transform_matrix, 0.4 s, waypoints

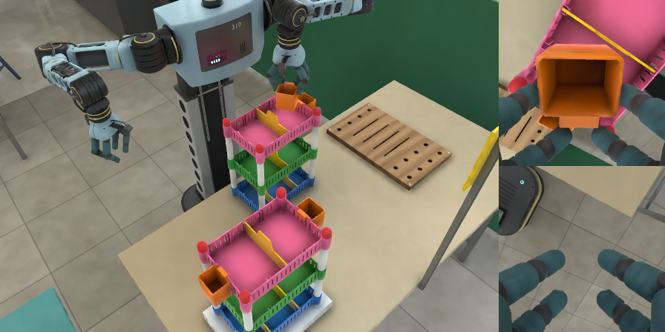R 235 -448 325, 0 0 -100, 55 -84 0, 23, tips 19 -20 131, 19 20 131, -19 20 131, -19 -20 131. L 370 54 415, -1 1 -100, -77 -63 0, 50, tips 18 31 131, 19 -35 131, -19 -16 128, -19 15 128. Base. Camera 1152 -543 1144, -59 34 -74, 54 84 -5
right matrix: 0.835 0.550 -0.001 0.235 0.550 -0.835 0.003 -0.448 0.001 -0.003 -1.000 0.325; gripper: 0.023; thumb: 0.019 -0.020 0.131; index: 0.019 0.020 0.131; middle: -0.019 0.020 0.131; ring: -0.019 -0.020 0.131
left matrix: 0.633 -0.774 -0.007 0.370 -0.774 -0.633 0.012 0.054 -0.014 -0.002 -1.000 0.415; gripper: 0.050; thumb: 0.018 0.031 0.131; index: 0.019 -0.035 0.131; middle: -0.019 -0.016 0.128; ring: -0.019 0.015 0.128
base: 0.000 0.000 0.000

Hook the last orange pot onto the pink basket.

right matrix: 0.835 0.550 0.000 0.234 0.550 -0.835 0.004 -0.448 0.002 -0.004 -1.000 0.325; gripper: 0.024
left matrix: 0.242 -0.970 -0.002 0.380 -0.970 -0.242 0.004 -0.085 -0.004 0.001 -1.000 0.429; gripper: 0.035; thumb: 0.018 0.021 0.129; index: 0.019 -0.018 0.128; middle: -0.019 -0.017 0.128; ring: -0.019 0.017 0.128
